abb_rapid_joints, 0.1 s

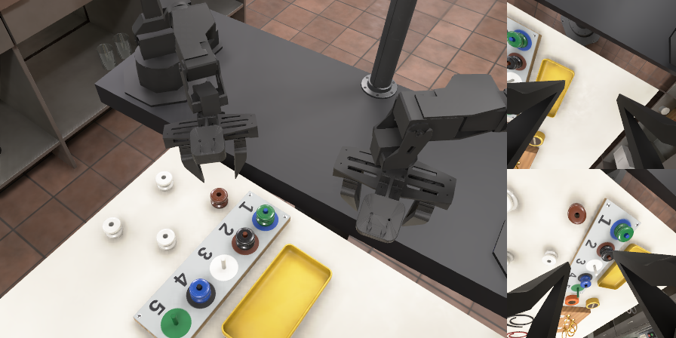R joints 55 8 96 -1 59 17, 321 -101 133, 18 23 -96, -63 77 7, 54. L joints 53 5 86 -1 92 63, 285 170 198, -2 4 -100, -17 99 4, 66. Camera 682 208 768, -51 -33 -80, -55 84 0
T_ROB_R: MoveAbsJ [55.1,8.0,95.7,-0.9,59.2,16.5], vmax, fine, tool0;
T_ROB_R: g_MoveTo 54.0;
T_ROB_L: MoveAbsJ [53.4,4.7,85.7,-0.5,92.2,62.9], vmax, fine, tool0;
T_ROB_L: g_MoveTo 66.0;

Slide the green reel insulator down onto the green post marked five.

T_ROB_R: MoveAbsJ [57.5,9.7,97.1,-1.0,52.4,12.0], vmax, fine, tool0;
T_ROB_L: MoveAbsJ [53.4,4.7,85.8,-0.5,92.2,62.9], vmax, fine, tool0;
